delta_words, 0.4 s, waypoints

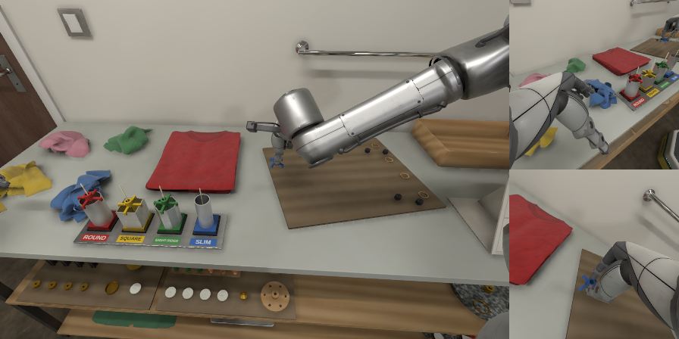R 65 401 533, -5 100 7, 11 -7 99, 5, tips 16 35 134, 17 63 136, 7 48 70, -11 45 62. L -623 390 354, 48 87 -15, -30 0 -95, 104, tips 9 10 133, 25 -112 135, 7 -113 135, -11 -113 131. Base. Head -15 40. Camera 536, 0 64 77, 100 0 0

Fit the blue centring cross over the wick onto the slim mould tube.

R left 108 up 28 near 76 ccw 26 close 5t501507498i501494499m500500500r500500501 L right 0 B500500500
